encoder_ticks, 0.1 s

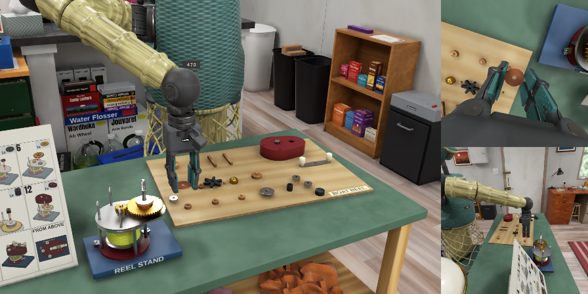R joints 112 20 57 89 -68 -67 41, 802 -4 98, 0 0 -100, 31 -95 0, 35. Torso joints 551. Camera 1755 49 631, -91 3 -42, 3 100 2
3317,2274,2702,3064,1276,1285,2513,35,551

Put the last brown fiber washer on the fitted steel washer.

3347,2273,2698,3017,1321,1252,2621,31,552
